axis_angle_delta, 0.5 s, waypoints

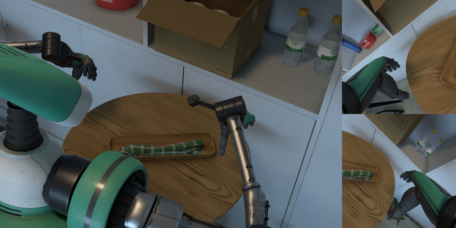R 502 -314 963, 1 0 -100, 100 2 1, 96, tips 15 -15 121, 21 111 121, 4 112 122, -12 110 120, -28 107 100. L 510 176 965, 0 0 -100, -100 1 0, 80, tips 15 1 125, 21 -94 126, 4 -94 126, -13 -95 122, -28 -96 107. Base. Camera -417 -536 1862, 69 30 -66, 43 -90 3

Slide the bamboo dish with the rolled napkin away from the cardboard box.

right position: -0.3 -0.5 0.2; rotation: -0.11 0.16 -0.98 1.0; thumb: 0.0 0.0 0.0; index: 0.0 -0.2 0.1; middle: 0.0 -0.1 0.2; ring: 0.0 0.0 0.0; little: 0.0 0.0 0.0
left position: 0.0 0.0 0.0; gripper: 8.0; thumb: 0.0 0.0 0.0; index: 0.0 0.0 0.0; middle: 0.0 0.0 0.0; ring: 0.0 0.0 0.0; little: 0.0 0.0 0.0
base: 0.0 0.0 0.0
